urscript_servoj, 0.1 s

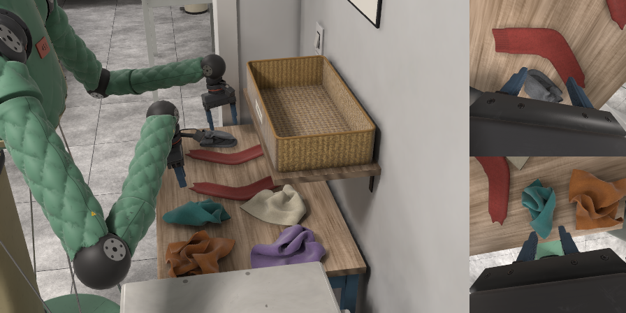R joints 33 45 -64 136 40 -100 74, 487 -130 950, 17 0 -98, 2 -100 0, 42. L joints 12 36 -21 114 44 -98 -42, 650 279 900, 11 -16 -98, -96 -27 -7, 78. Torso joints 856. Base. Camera 495 -1550 1871, 9 85 -52, 99 -12 -3
servoj([0.5719, 0.7887, -1.1174, 2.3686, 0.6941, -1.7440, 1.2880]) # right
rq_move(157) # right
servoj([0.2171, 0.6300, -0.3721, 1.9917, 0.7741, -1.7064, -0.7246]) # left
rq_move(74) # left
set_torso([0.856])
set_base([0.000, 0.000, 0.0000])

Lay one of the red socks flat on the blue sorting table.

servoj([0.5707, 0.7757, -1.1239, 2.3574, 0.6846, -1.7432, 1.2885]) # right
servoj([0.2036, 0.5797, -0.3435, 1.9880, 0.7398, -1.6882, -0.6371]) # left
rq_move(77) # left
set_base([0.000, 0.000, 0.0001])
